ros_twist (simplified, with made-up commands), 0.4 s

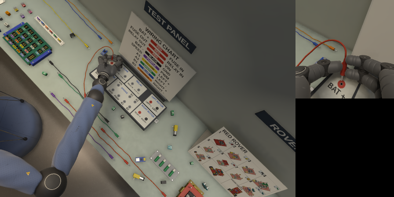R 930 -196 76, 66 62 -42, 71 -70 8, 4, tips 0 -16 159, 15 11 160, -15 11 160. Base. Camera 619 -747 1277, 28 17 -94, 83 -53 15

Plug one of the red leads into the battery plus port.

twist: {linear: {x: -0.005, y: -0.009, z: -0.031}, angular: {x: -0.01, y: -0.02, z: 0.00}}
gripper: {position: 0.000}
thumb: {thumb_x: 0.000, thumb_y: 0.000, thumb_z: 0.000}
index: {index_x: 0.000, index_y: 0.000, index_z: 0.000}
middle: {middle_x: 0.000, middle_y: 0.000, middle_z: 0.000}
cmd_vel: {linear: {x: 0.000, y: 0.000}, angular: {z: 0.000}}
